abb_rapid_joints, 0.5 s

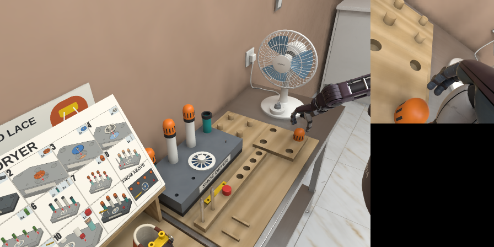R joints 93 124 -125 120 32 -41 68, 228 -507 94, 0 0 -100, 76 -65 0, 51, tips 12 7 105, 20 71 105, 5 71 105, -8 34 55, -18 33 50. Torso joints 713. Base. Camera 322 514 794, 30 -77 -57, -95 -31 -8
MoveAbsJ [93.0,123.7,-125.4,120.2,31.6,-40.9,67.5], vmax, fine, tool0;
g_MoveTo 51.5;
Set_thumb [12.4,7.3,104.6];
Set_index [19.9,71.3,105.3];
Set_middle [5.5,71.4,105.1];
Set_ring [-8.0,34.2,55.0];
Set_little [-17.7,32.6,50.0];
Set_torso [713.4];
Set_base [0.0,0.0,0.0];

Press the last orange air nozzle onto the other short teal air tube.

MoveAbsJ [100.5,121.7,-137.4,114.9,23.4,-38.0,72.7], vmax, fine, tool0;
g_MoveTo 42.4;
Set_thumb [12.4,10.8,104.6];
Set_index [19.9,67.4,105.3];
Set_middle [5.5,67.4,105.1];
Set_little [-18.0,33.1,49.5];
Set_base [-0.1,-0.1,0.0];
